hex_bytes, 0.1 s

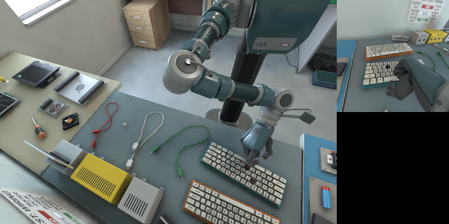R 254 576 181, 22 86 -46, -88 -3 -47, 12, tips 18 28 107, 17 65 107, 7 43 74, -10 40 66, -21 39 59. Base. Camera 629, -10 80 59, 99 12 0

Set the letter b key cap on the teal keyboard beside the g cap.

7C77657DC7587F5924E2F800800800800800800800800800800800800800800800800800800
